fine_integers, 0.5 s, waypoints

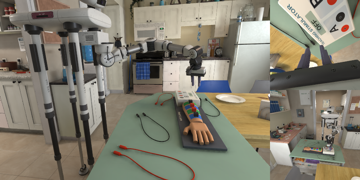R 854 22 131, 14 27 -95, -90 44 0, 28. Base. Camera 625 -1049 392, -17 95 -27, 99 17 -3
85374,2186,13110,-15185,24321,2322,2830,0,0,0

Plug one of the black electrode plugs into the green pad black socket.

90476,5929,5166,-19819,20740,3342,2830,-22,3,0
